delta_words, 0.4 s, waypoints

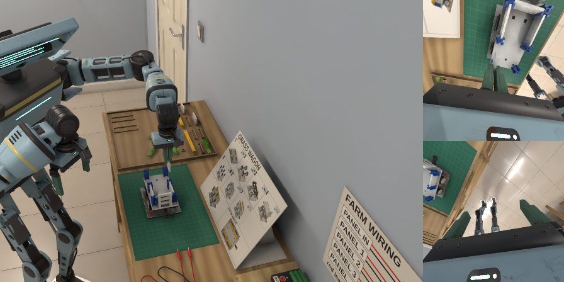R -371 890 998, 0 100 0, -42 0 -91, 110. L -118 1057 1315, 0 100 1, -95 0 -30, 5. Base. Camera 1220, 3 59 81, 100 -5 0

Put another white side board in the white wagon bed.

R right 0 L left 1 down 16 near 15 tipaway 0 close 5 B500500500
